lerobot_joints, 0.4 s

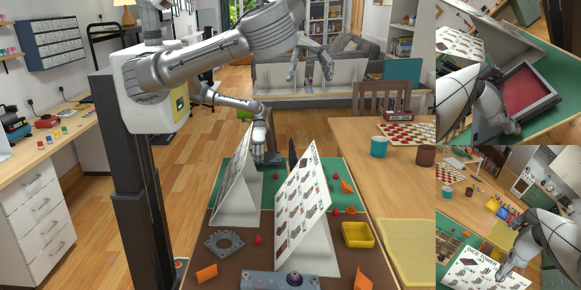R joints 100 43 -64 103 -108 94 -100, 564 8 526, 0 0 -100, 100 0 0, 104, tips 9 -10 133, 25 112 135, 7 113 135, -11 113 131. L joints -10 56 -13 112 85 -71 -75, 361 395 44, 0 1 -100, -1 100 1, 104, tips 9 8 133, 25 -116 131, 7 -115 134, -11 -115 131. Torso joints 862. Base. Camera 460 -1066 769, -18 90 -40, 98 16 -8
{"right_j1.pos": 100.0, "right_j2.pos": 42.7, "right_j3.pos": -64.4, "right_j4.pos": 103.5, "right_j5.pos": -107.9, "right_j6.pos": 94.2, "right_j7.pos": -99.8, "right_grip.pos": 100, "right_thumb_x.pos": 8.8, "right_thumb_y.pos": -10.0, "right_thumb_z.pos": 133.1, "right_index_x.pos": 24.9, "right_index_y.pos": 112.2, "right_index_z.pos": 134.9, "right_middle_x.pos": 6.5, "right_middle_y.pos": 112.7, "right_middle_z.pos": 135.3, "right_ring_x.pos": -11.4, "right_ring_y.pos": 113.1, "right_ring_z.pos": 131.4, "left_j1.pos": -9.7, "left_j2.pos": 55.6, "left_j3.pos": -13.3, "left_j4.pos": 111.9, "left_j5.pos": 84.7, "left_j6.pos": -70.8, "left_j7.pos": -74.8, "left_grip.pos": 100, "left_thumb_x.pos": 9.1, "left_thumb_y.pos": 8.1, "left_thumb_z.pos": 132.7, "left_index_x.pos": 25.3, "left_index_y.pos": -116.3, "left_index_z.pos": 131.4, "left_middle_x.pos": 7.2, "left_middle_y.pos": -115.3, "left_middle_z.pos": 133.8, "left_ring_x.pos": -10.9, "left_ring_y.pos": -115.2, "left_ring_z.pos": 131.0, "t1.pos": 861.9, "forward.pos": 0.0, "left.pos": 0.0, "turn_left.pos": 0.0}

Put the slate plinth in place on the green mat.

{"right_j1.pos": 100.0, "right_j2.pos": 42.8, "right_j3.pos": -64.3, "right_j4.pos": 103.7, "right_j5.pos": -107.8, "right_j6.pos": 94.2, "right_j7.pos": -99.7, "right_grip.pos": 100, "right_thumb_x.pos": 8.8, "right_thumb_y.pos": -9.9, "right_thumb_z.pos": 133.1, "right_index_x.pos": 24.9, "right_index_y.pos": 112.2, "right_index_z.pos": 134.9, "right_middle_x.pos": 6.5, "right_middle_y.pos": 112.7, "right_middle_z.pos": 135.4, "right_ring_x.pos": -11.4, "right_ring_y.pos": 113.1, "right_ring_z.pos": 131.4, "left_j1.pos": -9.2, "left_j2.pos": 54.5, "left_j3.pos": -14.1, "left_j4.pos": 110.0, "left_j5.pos": 84.1, "left_j6.pos": -70.0, "left_j7.pos": -76.2, "left_grip.pos": 89, "left_thumb_x.pos": 5.1, "left_thumb_y.pos": -37.0, "left_thumb_z.pos": 132.7, "left_index_x.pos": 24.1, "left_index_y.pos": -88.3, "left_index_z.pos": 136.4, "left_middle_x.pos": 6.8, "left_middle_y.pos": -96.4, "left_middle_z.pos": 134.7, "left_ring_x.pos": -10.9, "left_ring_y.pos": -102.4, "left_ring_z.pos": 133.6, "t1.pos": 862.3, "forward.pos": 0.0, "left.pos": 0.0, "turn_left.pos": 0.0}
